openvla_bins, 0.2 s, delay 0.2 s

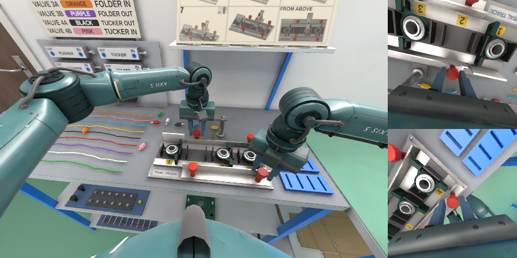R 194 119 385, 0 75 66, 75 44 -49, 33. L 11 11 509, 0 75 66, -100 -6 8, 31. Base. Head 0 41. Camera 411, 0 -75 -66

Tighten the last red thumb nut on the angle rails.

128 128 128 128 66 73 77 128 128 128 128 65 75 72 128 128 128 128 128
